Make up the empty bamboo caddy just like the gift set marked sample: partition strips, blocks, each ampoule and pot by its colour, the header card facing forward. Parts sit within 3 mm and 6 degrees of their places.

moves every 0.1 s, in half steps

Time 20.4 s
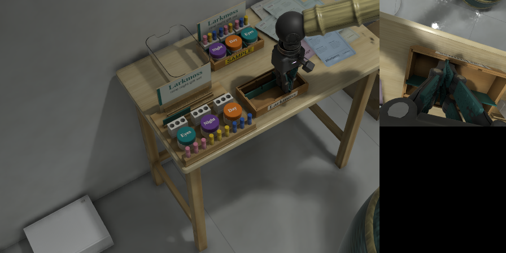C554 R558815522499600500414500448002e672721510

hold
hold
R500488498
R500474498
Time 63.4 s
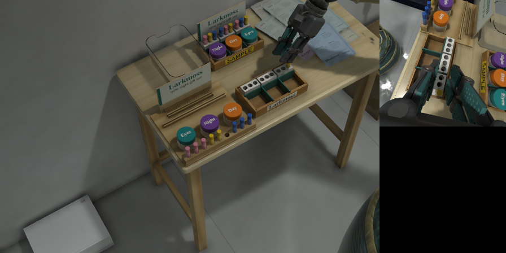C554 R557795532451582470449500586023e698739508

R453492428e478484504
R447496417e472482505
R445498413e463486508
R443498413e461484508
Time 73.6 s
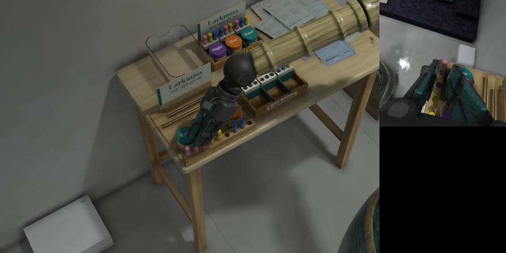C554 R495804467451582470448500586023e636726510

R500508500
R500502500
R500500500500500500485
hold
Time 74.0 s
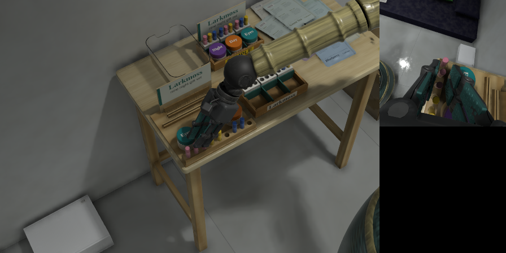C554 R495806467451582470448500586021e636726510

hold
hold
R500498498
R500486498500500500496e504500502
R500472500e506492499
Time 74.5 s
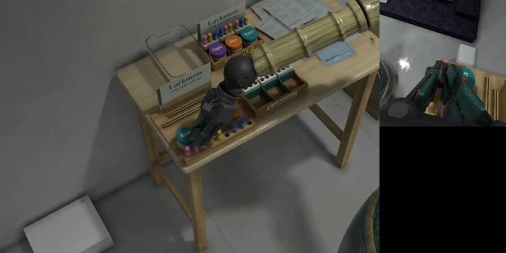C554 R495805467451582470448500586012e636726510

R500464500e506486497
R500458502e510482497
R505442506e514476497
R511428511e522472496
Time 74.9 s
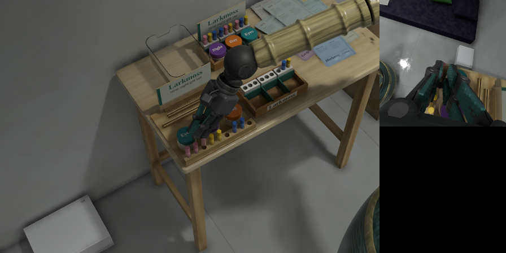C554 R495795468451582470448500586012e638722509

R523428526e536476498
R534438541e551486503
R550458559e565502508
R563484570e573518511
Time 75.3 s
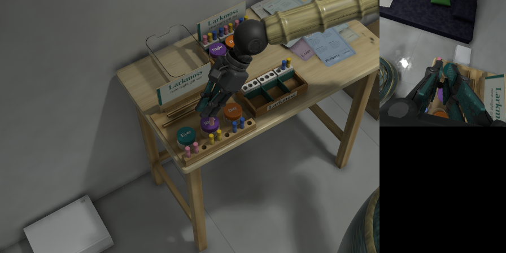C554 R503782476451582470449500586012e649718509

R566502576e575526511
R568508578e575528509
R568510576e571526505
R568512578e571526503
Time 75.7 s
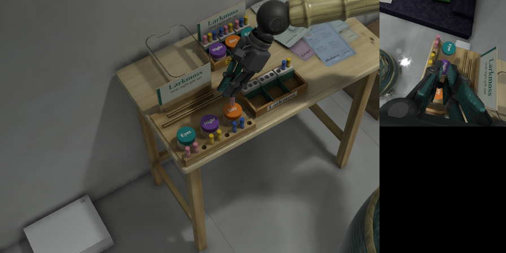C554 R518783493450582470448500586012e666724511

R566512578e564528502
R568512578e562522498
R568512576e560522496
R568510578e556526496
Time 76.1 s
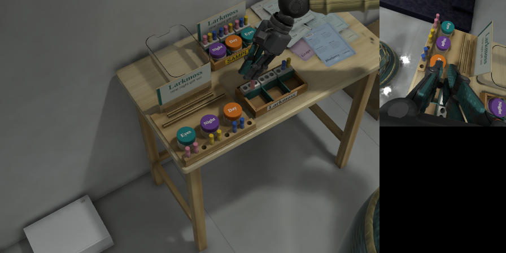C554 R533785510450582470448500586012e680730511

R568510576e554522495
R566510576e550520493
R559514568e540520494
R550516559e532516495
